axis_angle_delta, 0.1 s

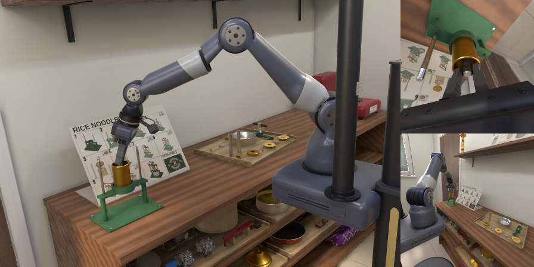R 533 455 192, 24 25 -94, -70 71 1, 24. Base. Camera -468 1009 597, 71 -64 -29, -68 -73 -7

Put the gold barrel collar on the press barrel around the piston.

position: 0.1 -0.2 1.7; rotation: -0.16 0.14 -0.98 0.2; gripper: 3.0
base: 0.0 0.0 0.0
